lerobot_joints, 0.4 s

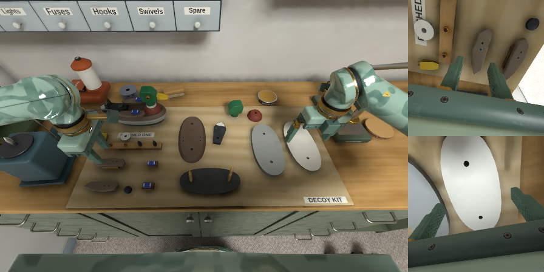R joints 56 57 -55 103 -149 116 -2, 454 -331 59, 0 0 -100, 5 -100 0, 110. L joints 87 66 -95 122 110 -98 -3, 385 296 79, 0 1 -100, -100 -1 0, 41. Torso joints 363. Base. Head 0 54. Camera 130 0 510, 59 0 -81, 0 -100 0
{"right_j1.pos": 56.1, "right_j2.pos": 57.0, "right_j3.pos": -55.3, "right_j4.pos": 103.4, "right_j5.pos": -148.8, "right_j6.pos": 116.3, "right_j7.pos": -2.4, "right_grip.pos": 100, "left_j1.pos": 86.7, "left_j2.pos": 66.3, "left_j3.pos": -94.6, "left_j4.pos": 122.2, "left_j5.pos": 109.7, "left_j6.pos": -98.2, "left_j7.pos": -2.5, "left_grip.pos": 37, "t1.pos": 362.9, "forward.pos": 0.0, "left.pos": 0.0, "turn_left.pos": 0.0, "pan.pos": 0.0, "tilt.pos": 53.9}

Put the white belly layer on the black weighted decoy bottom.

{"right_j1.pos": 52.1, "right_j2.pos": 55.7, "right_j3.pos": -55.4, "right_j4.pos": 101.2, "right_j5.pos": -149.5, "right_j6.pos": 111.1, "right_j7.pos": -0.9, "right_grip.pos": 100, "left_j1.pos": 86.7, "left_j2.pos": 66.3, "left_j3.pos": -94.6, "left_j4.pos": 122.2, "left_j5.pos": 109.7, "left_j6.pos": -98.2, "left_j7.pos": -2.5, "left_grip.pos": 37, "t1.pos": 362.8, "forward.pos": -0.1, "left.pos": -0.2, "turn_left.pos": 0.0, "pan.pos": 0.1, "tilt.pos": 54.0}
